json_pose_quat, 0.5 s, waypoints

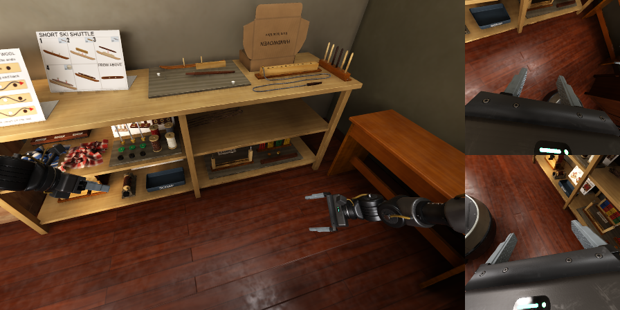R 518 -358 615, 32 76 -57, 93 -12 36, 110. L 577 377 807, 38 -48 -79, -49 -83 26, 60. Base. Camera 132 -8 1331, 72 -8 -69, -10 -99 0
{"right": {"position": [0.518, -0.358, 0.615], "rotation": [0.162, -0.609, -0.644, -0.433], "gripper": 0.110}, "left": {"position": [0.577, 0.377, 0.807], "rotation": [0.201, 0.923, -0.212, 0.250], "gripper": 0.060}, "base": [0.000, 0.000, 0.000]}

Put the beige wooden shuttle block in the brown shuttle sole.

{"left": {"position": [0.650, 0.396, 0.907], "rotation": [0.053, 0.827, -0.436, 0.352]}}
